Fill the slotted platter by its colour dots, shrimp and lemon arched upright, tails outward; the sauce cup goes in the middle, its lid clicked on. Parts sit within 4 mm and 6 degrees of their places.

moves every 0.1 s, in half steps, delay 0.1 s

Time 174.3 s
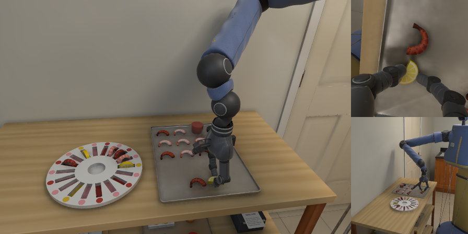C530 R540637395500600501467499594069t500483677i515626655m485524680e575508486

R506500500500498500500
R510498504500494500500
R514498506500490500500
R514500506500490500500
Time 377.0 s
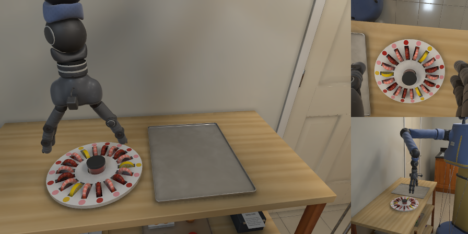C530 R449592378500600500402500481152t500408677i515591678m485590678e522465446

done
